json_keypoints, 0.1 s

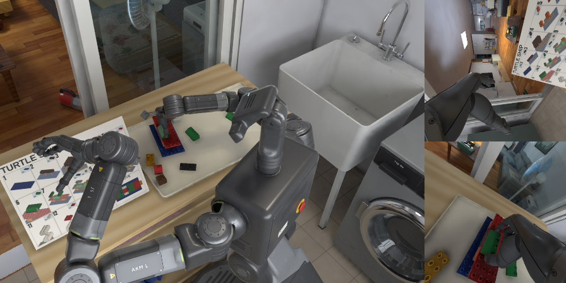R 551 -160 81, -1 1 -100, 86 -51 -1, 38, tips 15 11 124, 14 83 125, 6 45 63, -10 43 57, -22 42 52. L 423 372 412, 37 69 -63, -92 36 -15, 96, tips 15 12 123, 21 -106 124, 4 -106 125, -13 -107 122, -28 -104 102. Base. Camera -268 670 1201, 40 -57 -72, -80 -60 4
{"right": {"points": [551.8, -161.4, 200.7, 525.9, -145.4, 81.1, 575.6, -174.6, 80.3], "thumb": [15.0, 11.2, 124.4], "index": [14.4, 82.8, 125.1], "middle": [6.3, 44.9, 63.5], "ring": [-10.5, 43.1, 56.6], "little": [-21.6, 41.6, 51.5]}, "left": {"points": [379.1, 289.9, 486.9, 369.8, 393.1, 403.1, 476.8, 351.8, 420.6], "thumb": [15.1, 12.0, 123.1], "index": [21.1, -105.7, 124.2], "middle": [4.0, -106.2, 125.3], "ring": [-12.5, -106.9, 121.5], "little": [-28.1, -104.4, 102.2]}, "base": [0.0, 0.0, 0.000]}

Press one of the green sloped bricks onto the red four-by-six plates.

{"right": {"points": [550.9, -163.2, 184.6, 529.9, -150.8, 65.1, 566.7, -172.5, 64.1], "thumb": [18.2, 50.7, 114.4], "index": [19.2, 43.3, 114.7], "middle": [6.3, 45.1, 63.2], "ring": [-10.4, 43.1, 55.5], "little": [-21.6, 41.6, 50.5]}, "left": {"points": [379.4, 289.2, 486.9, 370.2, 392.4, 403.2, 477.2, 351.1, 420.8]}, "base": [-0.1, -0.1, 0.000]}
